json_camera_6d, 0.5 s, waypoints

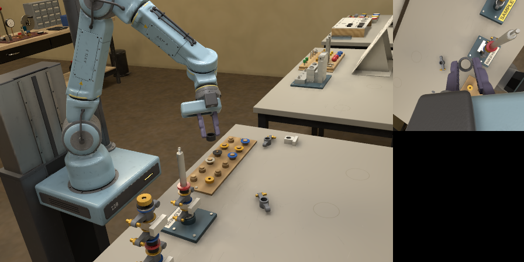R 48 1 953, 17 95 -25, -98 15 -10, 24. Base. Camera 666, -9 -90 -43
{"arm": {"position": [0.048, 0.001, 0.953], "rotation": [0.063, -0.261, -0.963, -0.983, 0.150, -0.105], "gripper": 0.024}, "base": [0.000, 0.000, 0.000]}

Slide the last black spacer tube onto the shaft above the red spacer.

{"arm": {"position": [-0.030, 0.015, 0.902], "rotation": [-0.046, -0.245, -0.968, -0.996, 0.082, 0.027], "gripper": 0.016}, "base": [0.000, -0.001, 0.000]}
